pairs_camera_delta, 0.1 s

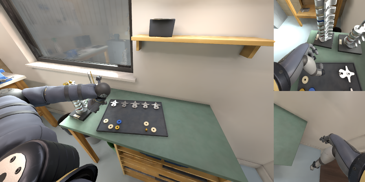R 545 144 269, 0 81 59, 51 -51 70, 96, tips 15 -12 123, 21 106 124, 4 106 125, -13 107 122, -28 104 102. L -251 103 617, 9 44 90, 94 -33 7, 23, tips 16 -20 106, 17 -73 107, 6 -44 74, -10 -40 66, -21 -39 59. Base. Head 30 36. Camera 554, 0 -81 -59

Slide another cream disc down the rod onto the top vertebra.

R: position x=+1 y=+0 z=+1 rotation rx=+0.0 ry=+0.0 rz=+0.0 | L: position x=+18 y=+29 z=-25 rotation rx=-4.4 ry=-8.7 rz=+1.7 grip=+1 thumb thumb_x=+0 thumb_y=+0 thumb_z=+0 index index_x=+0 index_y=-1 index_z=+1 middle middle_x=+0 middle_y=+0 middle_z=+1 ring ring_x=+0 ring_y=+0 ring_z=+1 little little_x=+0 little_y=+0 little_z=+1 | base forward=+0 left=+0 turn_left=+0.0 | head pan=-0.1 tilt=+0.0
